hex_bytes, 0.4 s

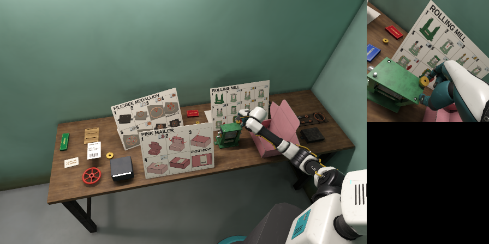R 393 1141 934, 0 100 1, -22 -1 98, 20, tips 16 25 124, 16 78 126, 7 44 74, -10 40 66, -21 40 59. Base. Camera 1319, 3 77 63, 100 -3 0

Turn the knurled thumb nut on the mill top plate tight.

9EB9067F8801809800D5B7F07FB7FB8008008008008008008008008008008008007FA7FB7F6
